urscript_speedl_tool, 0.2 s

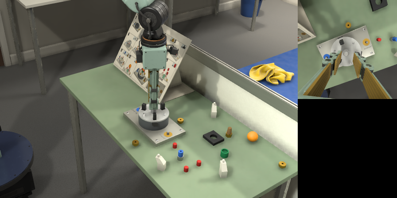R 24 811 1228, 1 100 -1, 7 -1 -100, 40. Base. Camera 1693, 1 55 84, 100 -1 0

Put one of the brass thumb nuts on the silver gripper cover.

speedl(in_tool([-0.085, 0.137, -0.041, 0.01, 0.01, -0.58]), a=5)
rq_move(196)
set_base([0.000, 0.000, 0.00])
